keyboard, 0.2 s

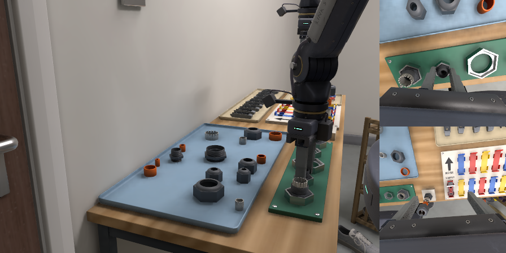R 373 108 1158, -1 100 0, 41 0 91, 110. L 243 304 695, 0 100 0, 61 0 79, 29. Base. Camera 1164, 0 28 96, 100 1 0

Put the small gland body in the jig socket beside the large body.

L> a3 r18 w1
